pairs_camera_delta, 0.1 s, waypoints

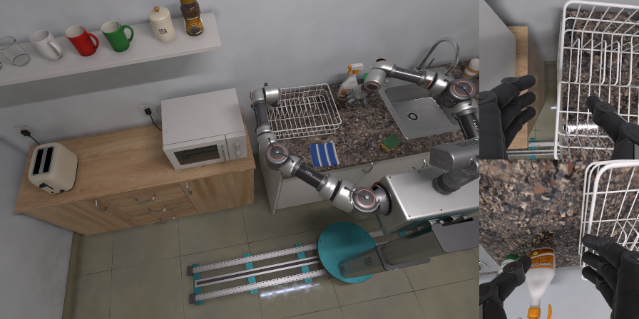R 636 -332 1430, 2 17 99, -99 13 0, 62, tips 0 -44 145, 23 37 147, 0 37 147, -23 37 147. L 158 -302 1471, 1 7 100, 99 -12 -1, 63, tips 0 44 145, 23 -37 147, 0 -37 147, -23 -37 147. Base. Camera 2270, -5 -47 -88

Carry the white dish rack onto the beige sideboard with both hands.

R: position x=-42 y=-11 z=+25 rotation rx=-0.5 ry=-0.4 rz=-0.1 grip=-6 thumb thumb_x=+0 thumb_y=+6 thumb_z=+0 index index_x=+0 index_y=-5 index_z=+0 middle middle_x=+0 middle_y=-5 middle_z=+0 ring ring_x=+0 ring_y=-5 ring_z=+0 | L: position x=-2 y=-1 z=+1 rotation rx=+0.6 ry=-0.3 rz=+0.2 grip=-6 thumb thumb_x=+0 thumb_y=-5 thumb_z=-1 index index_x=+0 index_y=+5 index_z=-1 middle middle_x=+0 middle_y=+5 middle_z=-1 ring ring_x=+0 ring_y=+5 ring_z=-1
